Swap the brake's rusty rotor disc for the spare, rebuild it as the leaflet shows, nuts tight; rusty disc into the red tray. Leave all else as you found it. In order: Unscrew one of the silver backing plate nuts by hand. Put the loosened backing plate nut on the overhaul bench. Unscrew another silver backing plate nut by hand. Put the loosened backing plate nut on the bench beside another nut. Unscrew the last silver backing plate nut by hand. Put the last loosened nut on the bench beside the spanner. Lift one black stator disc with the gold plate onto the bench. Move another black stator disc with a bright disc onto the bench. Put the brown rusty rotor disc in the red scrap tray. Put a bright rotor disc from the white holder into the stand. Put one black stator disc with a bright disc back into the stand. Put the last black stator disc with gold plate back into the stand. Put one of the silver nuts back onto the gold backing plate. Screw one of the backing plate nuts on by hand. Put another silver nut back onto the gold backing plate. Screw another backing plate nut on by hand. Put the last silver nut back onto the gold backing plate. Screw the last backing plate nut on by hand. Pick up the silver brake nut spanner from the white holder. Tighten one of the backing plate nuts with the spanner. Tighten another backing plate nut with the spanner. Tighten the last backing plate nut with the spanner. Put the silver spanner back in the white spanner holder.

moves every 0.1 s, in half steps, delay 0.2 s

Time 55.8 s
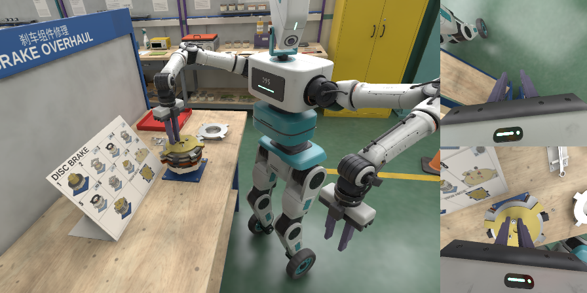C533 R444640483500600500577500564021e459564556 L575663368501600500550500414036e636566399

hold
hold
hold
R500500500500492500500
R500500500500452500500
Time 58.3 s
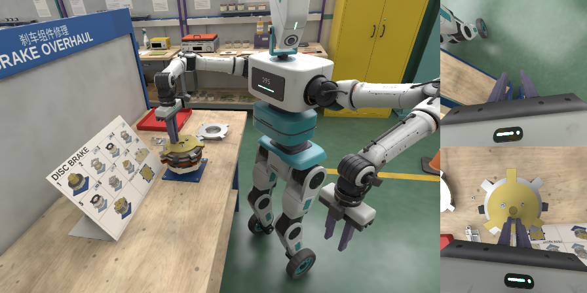C533 R443640484500600500474500404013e457574558 L575663368501600500550499414036e636566399

R500500500500382500500e500502500
R500500500500382500500
R500500500500392500510
R500500500500432500508
hold
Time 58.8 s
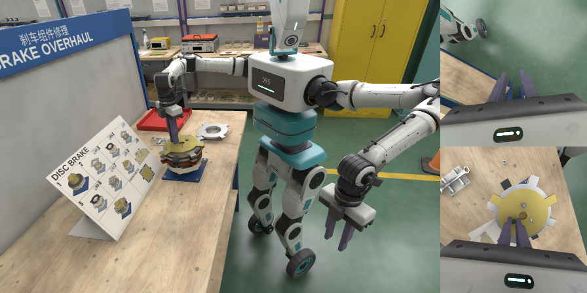C533 R444640484500600500573500432012e456576558 L575663368501600500550500414036e636566399

hold
hold
R500500500500500500500
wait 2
R500500500500548500500
R500500500500598500500
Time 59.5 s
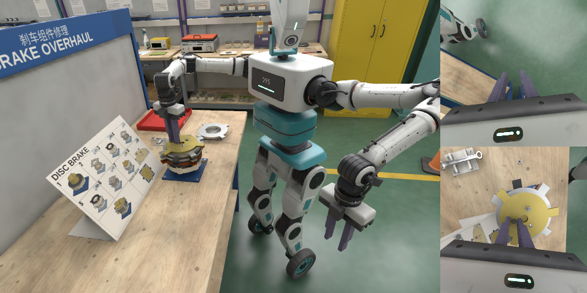C533 R444640484500600500585500448020e456576558 L575663368501600500550499414036e636566399

R500500500500616500500e502488501
R500500500500616500500
R500500500500616500500
R501500498500616500500
R500500500500616500500
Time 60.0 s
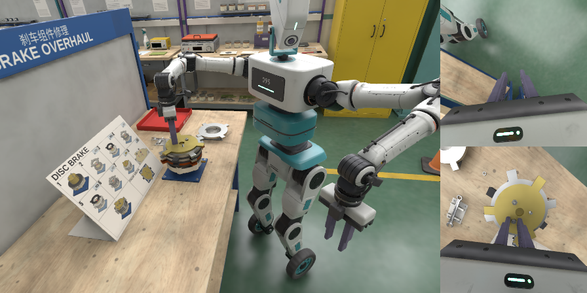C533 R443640484500600500512500401021e456575558 L575663368501600500550500414036e636566399

R500500500500616500500
R500500500500616500500e503488499
R500500500500616500500
R500498500500616500500
R500500500500616500500
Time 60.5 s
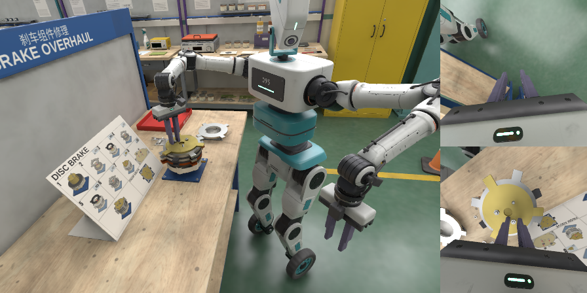C533 R443640484500600500418500443021e457573557 L575663368501600500550499414036e636566399

R500500500500618500500
R500500500500618500500e503486499
R500500500500616500500
R499500502500616500500
R500500500500616500500
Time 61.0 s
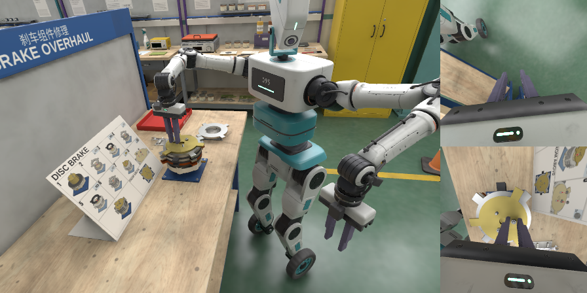C533 R444640484500600500417500556021e458570557 L575663368501600500550499414036e636566399

R500500500500616500500
R500500500500616500500e505480499
R500500500500616500500
R500498500502616501500
R500500500502616501500
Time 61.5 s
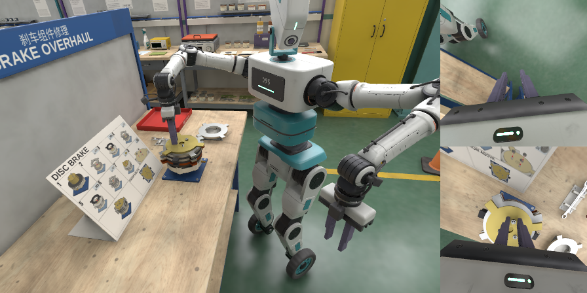C533 R443640484500600500501500600021e458567557 L575663368501600500550500414036e636566399

R500500500500616500500
R500500500500608500480
R500500500500568500500
R501500498500524500500
R500500500500504500500
